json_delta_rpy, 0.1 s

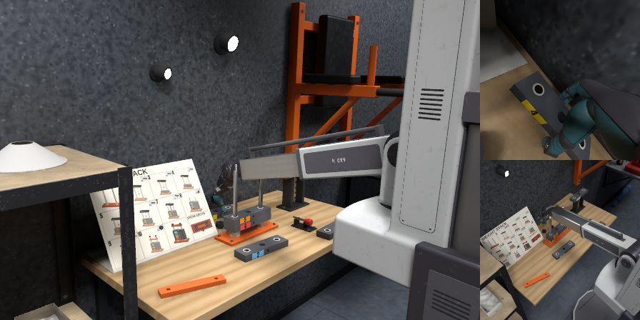R 896 -4 16, 3 -17 -99, 97 26 -1, 78, tips 15 1 122, 24 94 122, 6 94 123, -8 32 78, -18 32 70. Base. Camera -400 883 586, 77 -60 -21, -61 -79 2

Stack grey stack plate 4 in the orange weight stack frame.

{"arm": {"position": {"x": 0.7, "y": 0.7, "z": 0.0}, "grip": 0.78, "thumb": {"thumb_x": 0.2, "thumb_y": 3.6, "thumb_z": 0.0}, "index": {"index_x": 0.1, "index_y": -10.0, "index_z": 1.0}, "middle": {"middle_x": 0.0, "middle_y": -2.6, "middle_z": 0.7}}}
